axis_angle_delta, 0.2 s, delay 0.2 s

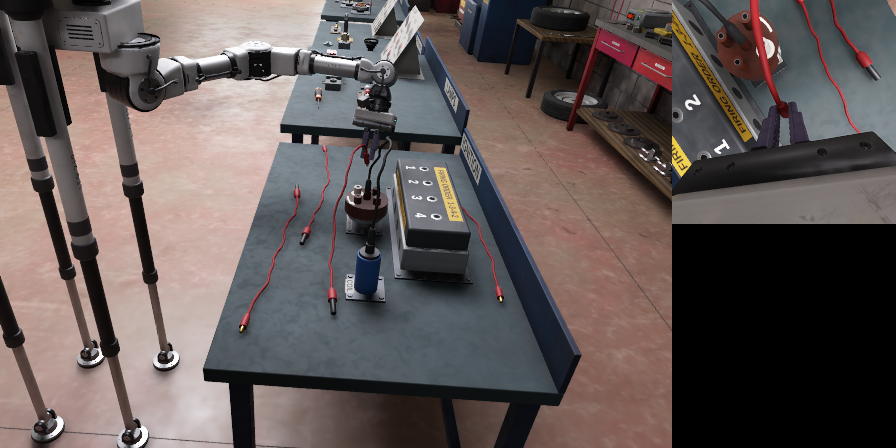R 806 135 926, -13 -40 -91, -94 34 -1, 13. Base. Camera 732 -1163 1502, 0 85 -53, 100 4 6

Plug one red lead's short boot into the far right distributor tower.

position: 4.2 -5.7 1.4; rotation: -0.94 0.35 -0.01 18.0; gripper: 0.0
base: 0.0 0.0 0.0
